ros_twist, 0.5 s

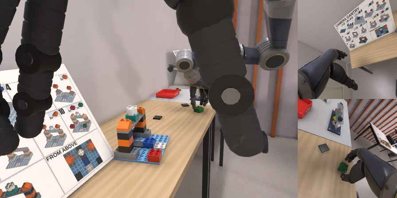R 279 -472 35, 0 0 -100, -62 -78 0, 47, tips 15 16 124, 23 77 125, 6 78 125, -10 40 66, -22 39 59. L 349 310 259, 0 0 -100, -100 0 0, 96, tips 15 12 123, 21 -106 124, 4 -106 125, -13 -107 122, -28 -104 102. Base. Camera 313 394 296, 21 -94 -26, -98 -21 -5

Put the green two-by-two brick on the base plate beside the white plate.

right_twist: {linear: {x: 0.000, y: 0.000, z: -0.024}, angular: {x: 0.02, y: 0.00, z: 0.00}}
right_gripper: {position: 0.033}
right_thumb: {thumb_x: 0.000, thumb_y: 0.013, thumb_z: 0.000}
right_index: {index_x: 0.001, index_y: -0.015, index_z: 0.000}
right_middle: {middle_x: 0.000, middle_y: -0.015, middle_z: 0.000}
right_ring: {ring_x: 0.000, ring_y: 0.000, ring_z: 0.000}
right_little: {little_x: 0.000, little_y: 0.000, little_z: 0.000}
left_twist: {linear: {x: 0.000, y: 0.000, z: 0.000}, angular: {x: 0.00, y: 0.00, z: 0.00}}
left_gripper: {position: 0.096}
left_thumb: {thumb_x: 0.000, thumb_y: 0.000, thumb_z: 0.000}
left_index: {index_x: 0.000, index_y: 0.000, index_z: 0.000}
left_middle: {middle_x: 0.000, middle_y: 0.000, middle_z: 0.000}
left_ring: {ring_x: 0.000, ring_y: 0.000, ring_z: 0.000}
left_little: {little_x: 0.000, little_y: 0.000, little_z: 0.000}
cmd_vel: {linear: {x: 0.000, y: 0.000}, angular: {z: 0.000}}
